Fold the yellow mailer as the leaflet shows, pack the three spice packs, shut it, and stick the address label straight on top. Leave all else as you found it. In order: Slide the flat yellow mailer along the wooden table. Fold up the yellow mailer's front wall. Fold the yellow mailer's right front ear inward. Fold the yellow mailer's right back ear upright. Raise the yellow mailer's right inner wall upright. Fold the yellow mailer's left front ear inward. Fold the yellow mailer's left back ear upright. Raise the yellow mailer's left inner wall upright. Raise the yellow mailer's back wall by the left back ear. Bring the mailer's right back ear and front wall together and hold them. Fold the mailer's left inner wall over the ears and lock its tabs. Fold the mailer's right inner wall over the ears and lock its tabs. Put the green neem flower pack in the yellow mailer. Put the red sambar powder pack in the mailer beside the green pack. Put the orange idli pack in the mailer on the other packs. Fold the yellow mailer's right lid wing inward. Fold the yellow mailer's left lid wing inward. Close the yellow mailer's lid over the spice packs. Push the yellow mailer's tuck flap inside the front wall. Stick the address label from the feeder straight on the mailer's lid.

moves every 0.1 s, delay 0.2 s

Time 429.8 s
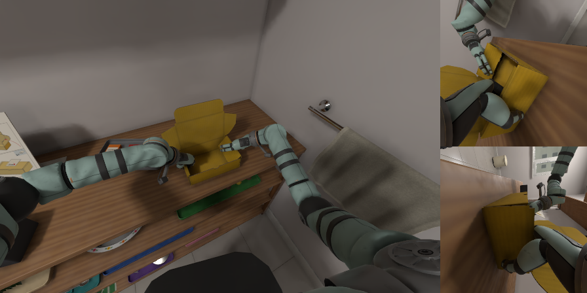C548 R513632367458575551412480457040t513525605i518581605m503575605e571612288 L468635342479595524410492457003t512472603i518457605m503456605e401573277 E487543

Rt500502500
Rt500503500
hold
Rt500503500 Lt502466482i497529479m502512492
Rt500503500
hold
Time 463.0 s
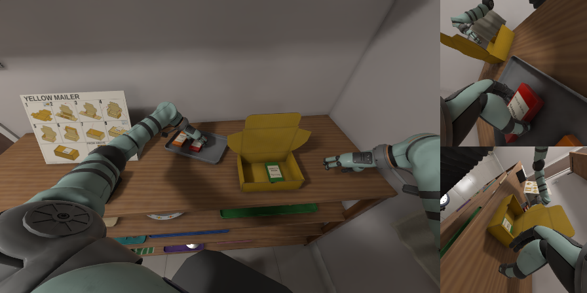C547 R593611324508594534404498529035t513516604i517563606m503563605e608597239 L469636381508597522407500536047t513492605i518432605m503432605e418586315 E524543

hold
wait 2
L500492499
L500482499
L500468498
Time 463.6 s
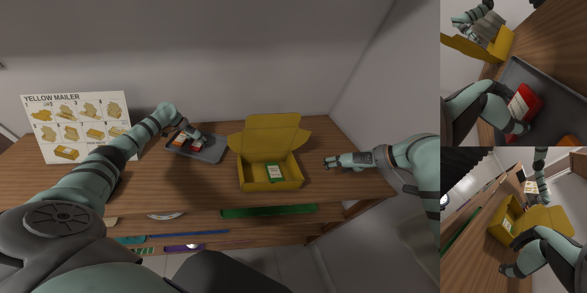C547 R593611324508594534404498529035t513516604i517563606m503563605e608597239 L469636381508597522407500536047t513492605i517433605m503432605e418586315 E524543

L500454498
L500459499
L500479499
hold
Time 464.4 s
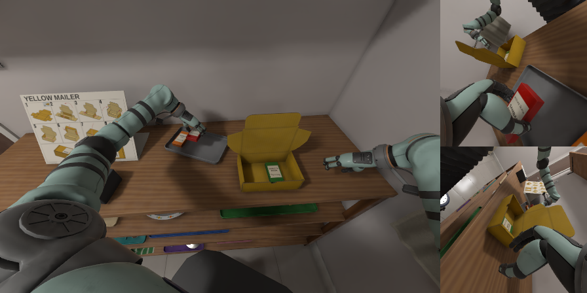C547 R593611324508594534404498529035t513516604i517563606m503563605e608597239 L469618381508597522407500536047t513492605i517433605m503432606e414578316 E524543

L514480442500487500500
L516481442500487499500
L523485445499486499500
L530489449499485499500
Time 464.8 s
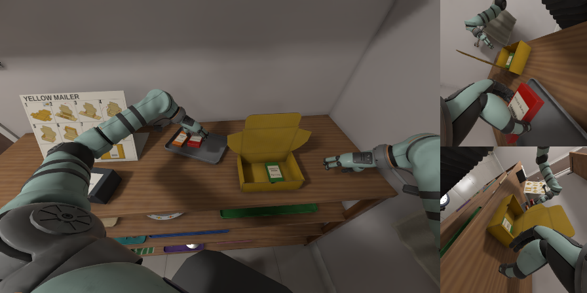C547 R593611324508594534404498529035t513516604i517563606m503563605e608597239 L474613365504597524402499522046t513492605i517433605m503433606e401576308 E524543

L539496456499485499500
L547502464499485499500e526519516
L553504471499486499500e541528522
L556505477500490499500e550528523
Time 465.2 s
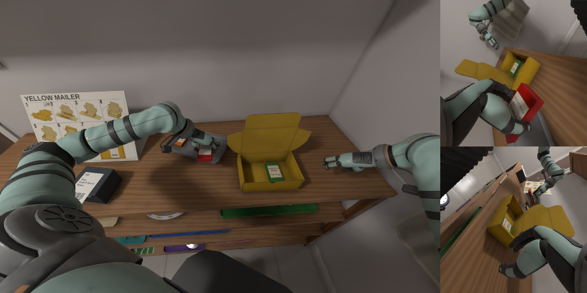C547 R593611324508594534404498529035t513516604i517563606m503563605e608597239 L486609343499597525400499499046t513492605i517433605m503433606e397572306 E524543

L557505487e556523522
L557505497500502499500e557518518
L557508503500507499500e556515512
L552515506500509500500
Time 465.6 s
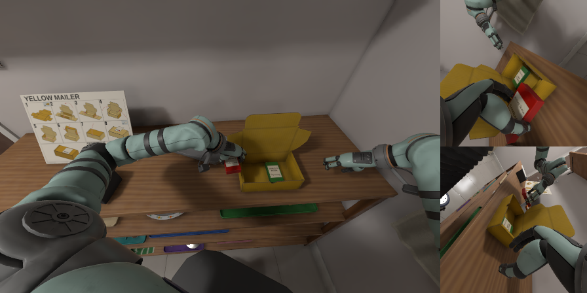C547 R593611324508594534404498529035t513516604i517563606m503563605e608597239 L510612334496597524401500484046t513492605i517433605m503433606e418584316 E524543

L535532504500507500500
L516545502
L504540500501501499500
L499527499t500479497m501508498
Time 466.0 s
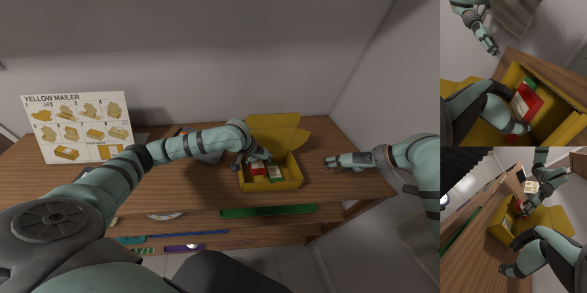C547 R592611324508594534404498529035t513516604i517563606m503563605e608597239 L532621336497597523400499494046t513492605i517433605m503433606e438590319 E524543

L498516500
L499510500
L500505499
hold
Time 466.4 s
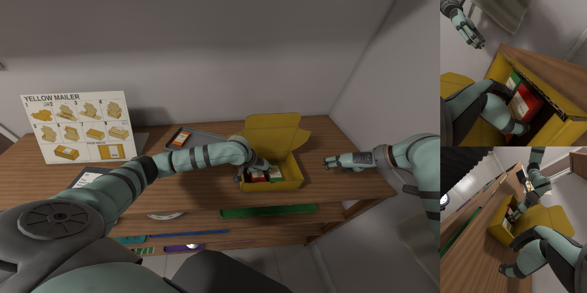C547 R593611324508594534404498529035t513516604i517563606m503563605e608597239 L533634337498597524400499495046t513492605i517433605m503433605e439597314 E524543

hold
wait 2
L499498500
L498498500
hold
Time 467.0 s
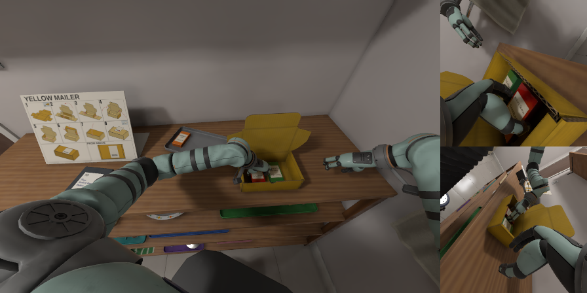C547 R593611324508594534404498529035t513516604i517563606m503563605e608597239 L533636337498597524400500495046t513492605i517433605m504432605e439598314 E524543

L499499499
hold
hold
Lt500484498i500510499m500506499
Lt500494500i500503500m500502500
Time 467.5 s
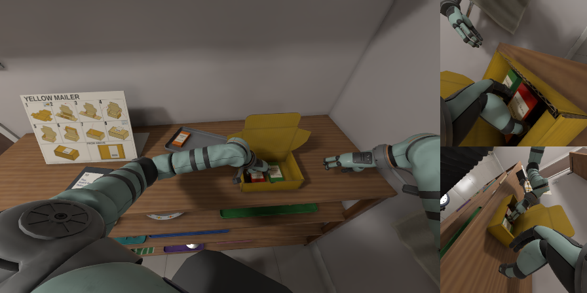C547 R593611324508594534404498529035t513516604i517563606m503563605e608597239 L533636337498597524400500495047t513492605i517433605m504432605e439598314 E524543

Lt500501500i500499500m500499500
Lt500501500i500499500m500499500
Lt500501500i500498500m500498500
Lt500502500i500498500m500498500
Lt500505500i500493500m500493500
Lt500507500i500492500m500492500
Lt500504500
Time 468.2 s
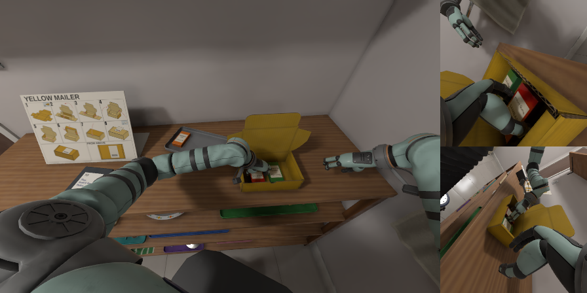C547 R593611324508594534404498529035t513516604i517563606m503563605e608597239 L533636337498597524400500495052t513495605i518430605m503430606e439598314 E524543

hold
hold
hold
hold
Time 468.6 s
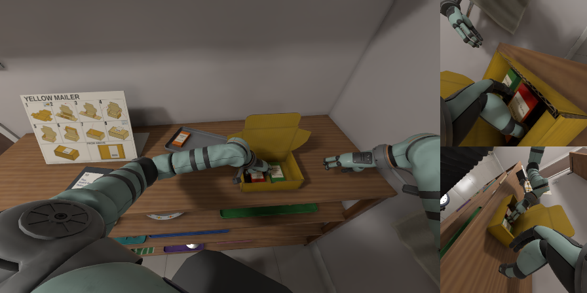C547 R593611324508594534404498529035t513516604i517563606m503563605e608597239 L533636337498597524400500495065t513500605i518422605m503422606e439598314 E524543

hold
L499494499
L499471499
L495448499
L478446496500497500500
L460457492500493500500
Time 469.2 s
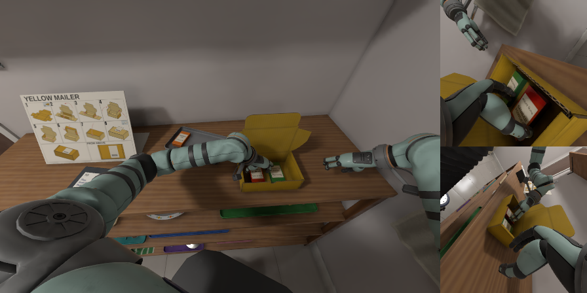C547 R593611324508594534404498529035t513516604i517563606m503563605e608597239 L533628337499597524400500495065t513500605i518422605m503422606e439595315 E524543

L446473493500492500500e453484495
L438486496499494500500e444486486
L436490504499499500500e440479480
L437491514499506501500e442472477
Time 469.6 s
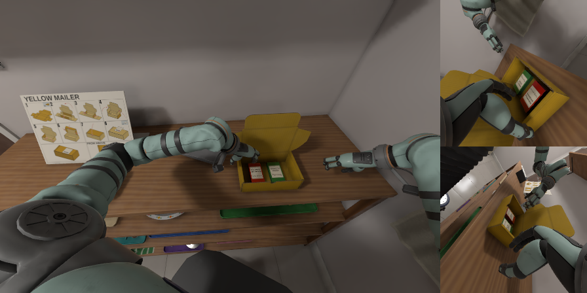C547 R593611324508594534404497529035t513516604i517563606m503563605e608597239 L514612335497597525401500486065t513500605i518422605m503422606e424586317 E524543

L441492523499512501500e451469476
L444493531500515501500e463472479
L448496538500515501500e478482485
L453501544500513500500e491494493
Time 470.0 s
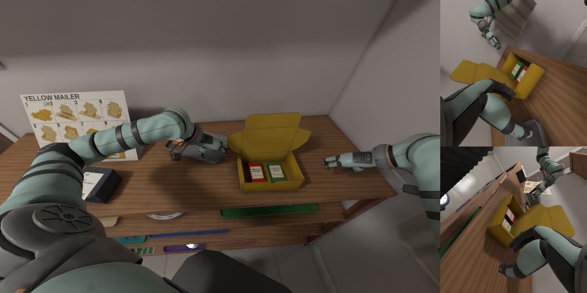C547 R593611324508594534404498529035t513516604i517563606m503563605e608598239 L488609342500597524400500498065t513500605i518422605m503422606e400575307 E524543

L457505548500511500500e503504502
L460509550500510501500
L463510551501510501500
L464510552501510501500
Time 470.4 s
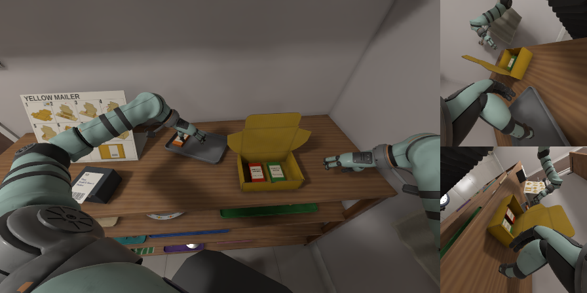C547 R593611324508594534404498529035t513516604i517563606m503563605e608597239 L467611362505597523401501517065t513500605i518422605m503422606e394571303 E524543

L465510550501509501500
L467509546501508501500
L479505528501505501500
L493501509501502501500
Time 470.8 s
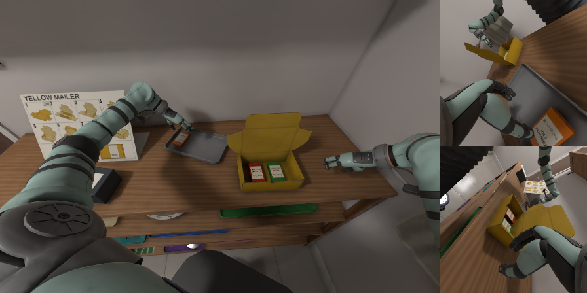C547 R593610324508594534404498529035t513516604i517563606m503563605e608597239 L451616384509597522405501532065t513500605i518422605m503422606e406574313 E524543

hold
hold
hold
hold
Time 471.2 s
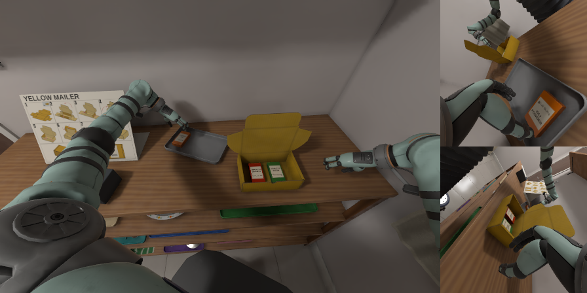C547 R593610324508594534404498529035t513516604i517563606m503563605e608597239 L447617389509597522406501535065t513500605i518422605m503422606e415572319 E524543

L502498499
hold
L502498498
hold
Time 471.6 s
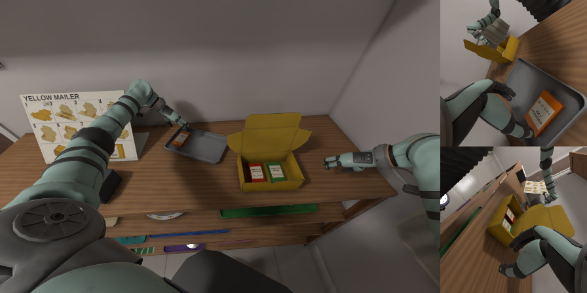C547 R593610324508594534404498529035t513516604i517563606m503563605e608597239 L448617389509597523406500535065t513500605i518422605m503422606e415572319 E524543

hold
L500510498
L501522497
L502526497500501501500
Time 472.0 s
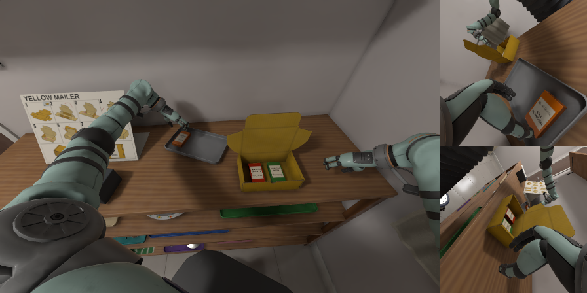C547 R593610324508594534404498529035t513516604i517563606m503563605e608597239 L448618390509597523406500535065t513500605i518422605m503422606e415572319 E524543

L501525497
L501522498
L501518498
L500513498
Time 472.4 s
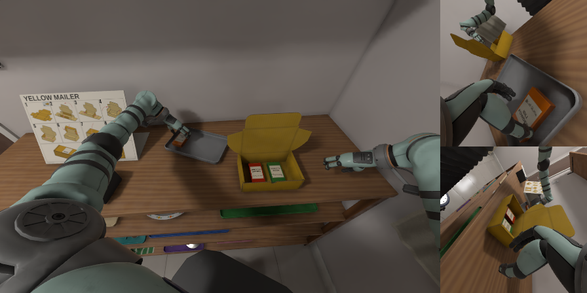C547 R593610324508594534404498529035t513516604i517563606m503563605e608597239 L448630389508597522407500536065t513500605i518422605m503422606e418577318 E524543

L500508498
hold
L500499498
hold
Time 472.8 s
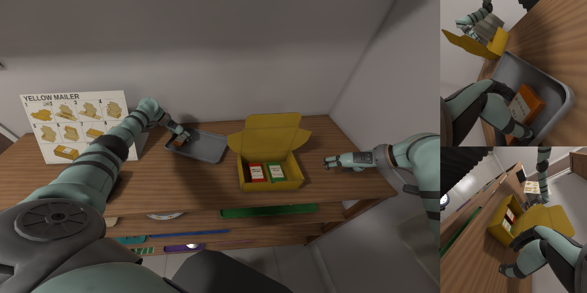C547 R593610324508594534404498529035t513516604i517563606m503563605e608597239 L448636389508597522407500536065t513500605i518422605m503422606e421579319 E524543

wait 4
L500497498
hold
hold
Lt500499500i500503500m500502500
Lt500496500i500505500m500505500
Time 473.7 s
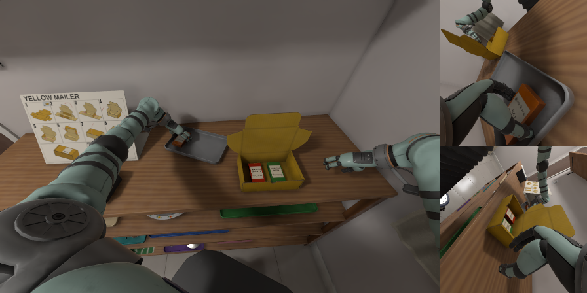C547 R593610324508594534404498529035t513516604i517563606m503563605e608597239 L448636389508597522407500536065t513500605i518422605m503422606e421580319 E524543

Li500505500
Lt500496500i500505500m500505500
Lt500496500i500505500m500505500
Li500505500m500505500
Lt500496500i500505500m500505500
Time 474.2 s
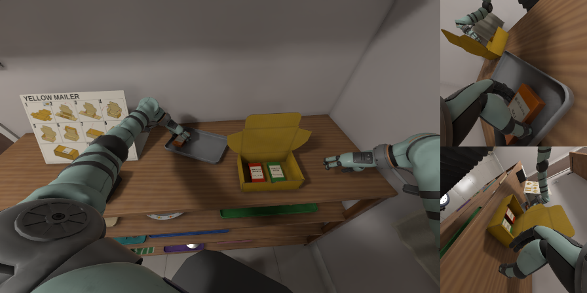C547 R593610324508594534404498529035t513516604i517563606m503563605e608597239 L448636389508597522407500536055t513496605i518429605m503428606e421579319 E524543

Li500505500m500506500
Lt500501500i500501500m500501500
Lt500492500i500504500m500502499
Lt501483499i500509499m500504499
Lt501477497i500512498m500506498
Lt501479497
Lt501478497i499515498m500509498
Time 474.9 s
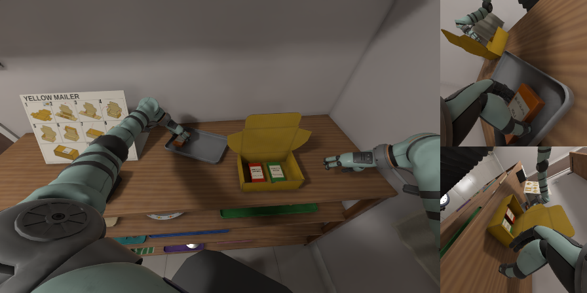C547 R593610324508594534404498529035t513516604i517563606m503563605e608597239 L448636389508597522407500536047t513493605i518433605m503433605e421580319 E524543

Lt501479497
hold
hold
hold
L501496498
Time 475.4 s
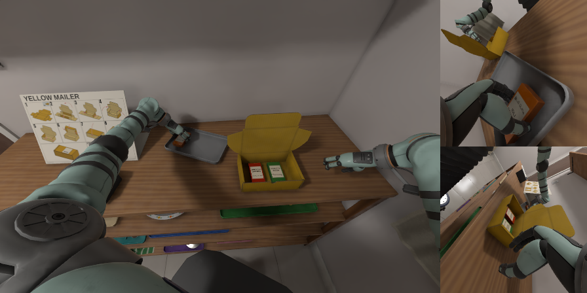C547 R593610324508594534404498529035t513516604i517563606m503563605e608597239 L448636389508597522407500536047t513492605i517434606m503433605e421580319 E524543

L501487498
L500476498
L500461498
L500453498
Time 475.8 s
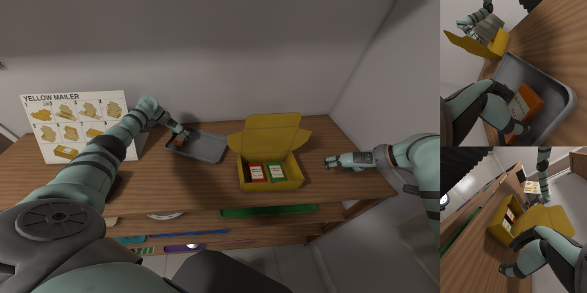C547 R593610324508594534404498529035t513516604i517563606m503563605e608597238 L448632389508597522407499536047t513493605i517434606m503433605e420579318 E524543

L500468498
hold
L501497499
Li500515497m500505499
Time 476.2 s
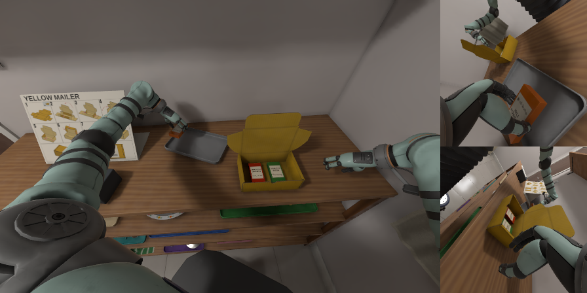C547 R593610324508594534404498529035t513516604i517563606m503563605e608597239 L448618389508597523407499536046t513492605i517433606m503435605e415574318 E524543

L503497495
L515492478500496500500e477502485
L528487459500492500500
L534485448500491499500
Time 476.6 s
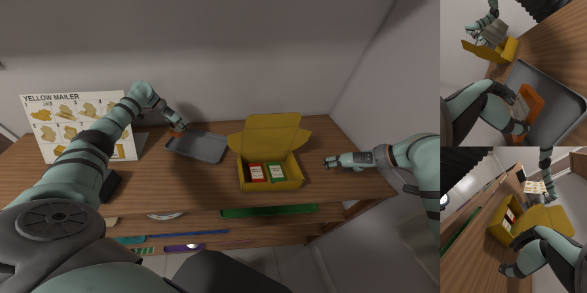C547 R593611324508594534404498529035t513516604i517563606m503563605e608597238 L450618387508597523406500535045t513492605i518433606m503435605e414574317 E524543

L536485445500490498500
L537485446500490499500
L538486448499490499500
L541489450499489499500
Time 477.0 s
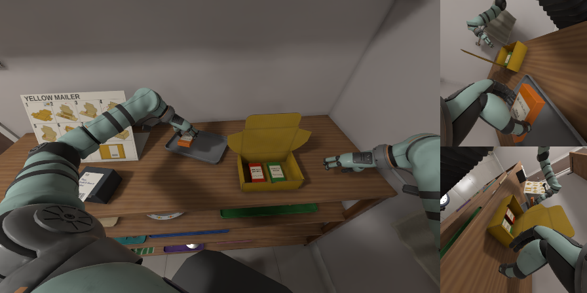C547 R593611324508594534404498529035t513516604i517563606m503563605e609597239 L465612366504597525402499520045t513492605i518433606m503435605e398573306 E524543

L544492452499488499500
L549497457499486499500
L554502463499484499500e531523521
L558504471500486498500e545532524
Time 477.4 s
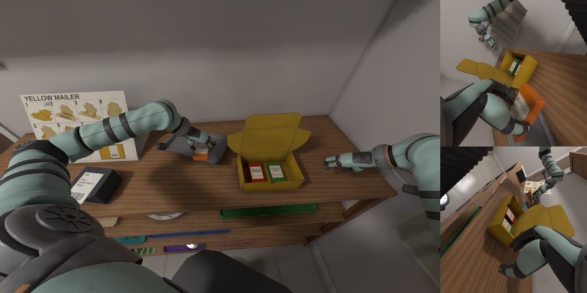C547 R593611324508594534404498529035t513516604i517563606m503563605e608597239 L483609345499597524400499502045t513492605i518433606m503435605e394569304 E524543

L561505478501489498500e556531525
L562504488500496499500e562525523
L563503497500502500500
L563503503501506500500
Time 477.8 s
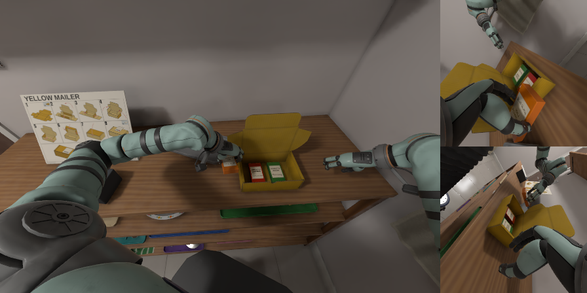C547 R593611324508594534404498529035t513516604i517563606m503563605e608597239 L509612334496597524401500483045t513492605i518433606m503435605e412580314 E524543

L562506506501508499500
L550520506500507499500
L534535504500505499500t500478497m501504500
L517534502501503499500
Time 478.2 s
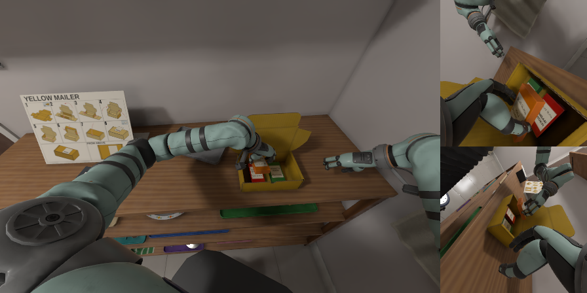C547 R593611324508594534404498529035t513516604i517563606m503563605e608597239 L536615336497597524400499492045t513492605i518433606m503435605e439586321 E524543

L504526500
L498517499
L498511500
Lt503479497
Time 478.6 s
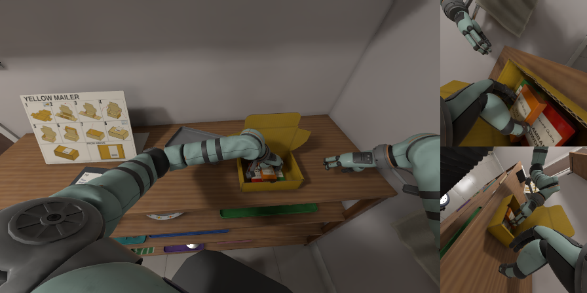C547 R592611324508594534404498529035t513516604i517563606m503563605e608597239 L543629337498597524400500495045t511492605i519433606m504435605e448592318 E524543

hold
L499506501
hold
L498506501t502482498i499511498m500503501
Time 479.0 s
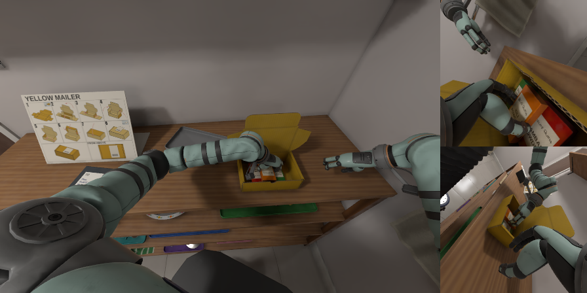C547 R593611324508594534404498529035t513516604i517563606m503563605e608597240 L543630338500597525400501495046t512493605i518434605m503435604e448594318 E524543

Lt501493500i500504500m500501501
Lt500501500i500499500m500499500
Li500498500
Lt500501500i500498500m500497501
